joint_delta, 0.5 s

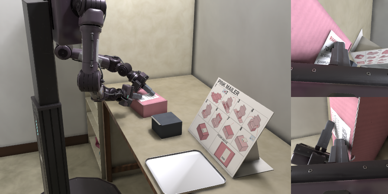R joints -12 18 -61 83 45 3 -71, 385 -14 89, 92 25 -31, -30 -8 -95, 0. L joints -5 11 -22 83 -29 -17 -90, 469 -12 89, 51 -65 -56, 35 -44 83, 0. Torso joints 879. Base. Camera -399 -1618 827, 42 82 -38, 89 -46 0

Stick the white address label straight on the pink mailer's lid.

R504492503478497510509500 L475511501550502473515500 B500500500
